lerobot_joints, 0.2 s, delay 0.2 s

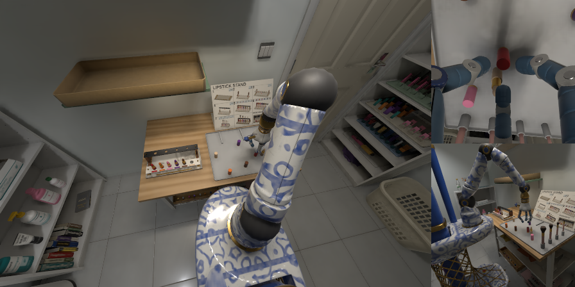R joints 31 28 4 116 -2 36 -5, 424 -184 104, 0 1 -100, 94 -34 0, 31, tips 0 -23 146, 20 12 147, -20 12 147. Torso joints 506. Base. Head -11 54. Camera 12 136 771, 58 -12 -80, -20 -98 0
{"j1.pos": 30.7, "j2.pos": 27.9, "j3.pos": 4.1, "j4.pos": 116.4, "j5.pos": -1.9, "j6.pos": 35.9, "j7.pos": -5.3, "grip.pos": 22, "thumb_x.pos": 0.0, "thumb_y.pos": -23.5, "thumb_z.pos": 146.4, "index_x.pos": 20.2, "index_y.pos": 11.5, "index_z.pos": 146.5, "middle_x.pos": -20.4, "middle_y.pos": 11.9, "middle_z.pos": 146.5, "t1.pos": 505.8, "forward.pos": 0.0, "left.pos": 0.0, "turn_left.pos": 0.0, "pan.pos": -11.4, "tilt.pos": 53.5}

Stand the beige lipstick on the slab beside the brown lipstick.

{"j1.pos": 36.1, "j2.pos": 31.6, "j3.pos": 3.0, "j4.pos": 111.4, "j5.pos": -2.5, "j6.pos": 36.4, "j7.pos": -11.4, "grip.pos": 22, "thumb_x.pos": 0.0, "thumb_y.pos": -23.8, "thumb_z.pos": 146.4, "index_x.pos": 20.6, "index_y.pos": 11.4, "index_z.pos": 146.5, "middle_x.pos": -20.4, "middle_y.pos": 12.0, "middle_z.pos": 146.5, "t1.pos": 505.8, "forward.pos": 0.0, "left.pos": 0.1, "turn_left.pos": 0.0, "pan.pos": -11.3, "tilt.pos": 53.5}
